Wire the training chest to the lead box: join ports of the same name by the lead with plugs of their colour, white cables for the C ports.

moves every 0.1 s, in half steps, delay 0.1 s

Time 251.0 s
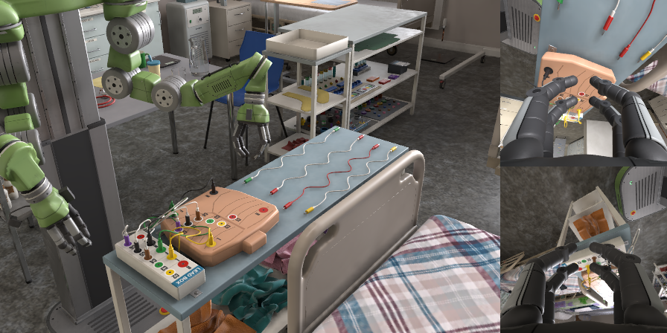C528 R396670481532594513463500593017t518483646i518517646m482517647r482484646e350638541 L495669586489594469595500469017t518516647i518483647m482483646r482517647e433636630

B496524500
B495531500
B494536500
B493541500
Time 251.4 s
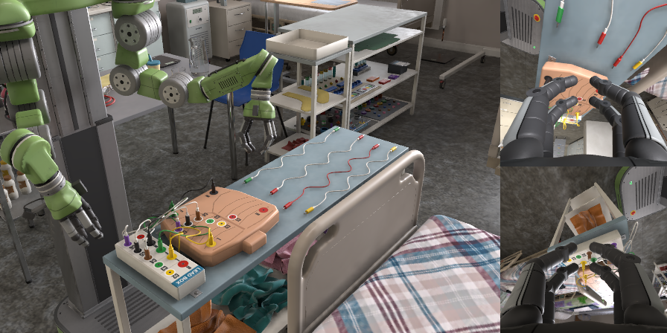C528 R403670491532594513463500593017t518483646i518517646m482517647r482484646e357638552 L501669596489594468595500469017t518516647i518483647m482483646r482517647e440636641

B492545501
B492550500
B491554500
B490557500
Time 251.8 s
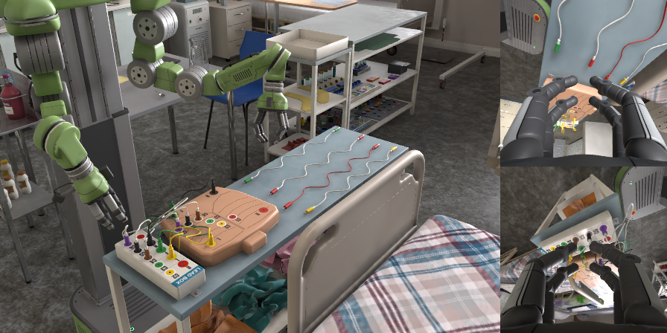C528 R415670509532594513463500593017t518483646i518517646m482517647r482484646e369638570 L513669613489594468595500469017t518516647i518483647m482483646r482517647e453636659

B490560501
B490562501
B489564500
B489566500
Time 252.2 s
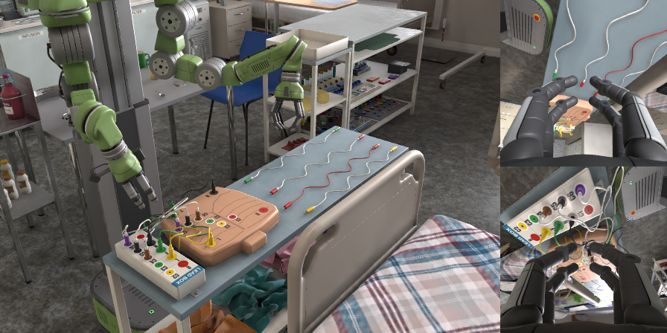C528 R430670532532594513462500593017t518483646i518517646m482517647r482484646e385638593 L528670637489594468595500469017t518516647i518483647m482483646r482517647e468636683

B489566500
B489566500
B489565500
L498498501 B490565500
